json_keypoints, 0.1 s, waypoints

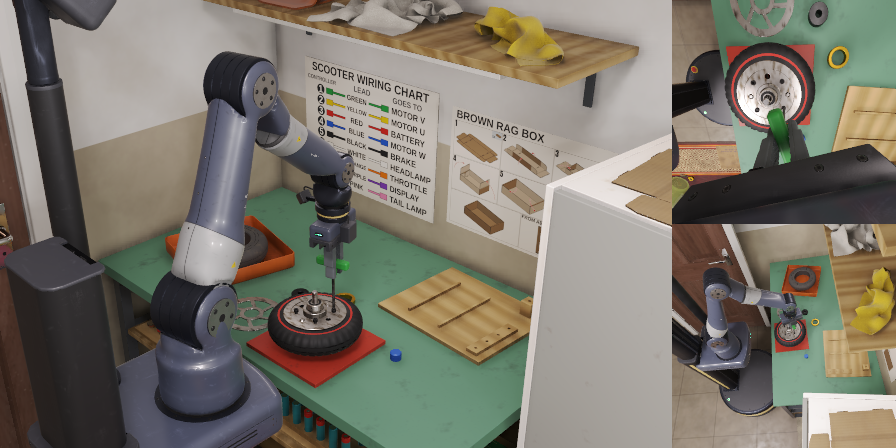R 449 76 187, 1 0 -100, 96 29 1, 15. Base. Camera -595 -1011 1060, 62 64 -45, 72 -70 -1
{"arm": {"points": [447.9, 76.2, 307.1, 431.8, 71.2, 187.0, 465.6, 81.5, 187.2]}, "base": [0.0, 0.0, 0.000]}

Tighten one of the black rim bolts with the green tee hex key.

{"arm": {"points": [448.4, 77.6, 306.6, 442.3, 69.8, 186.6, 456.2, 84.2, 186.6]}, "base": [0.7, -0.2, 0.000]}
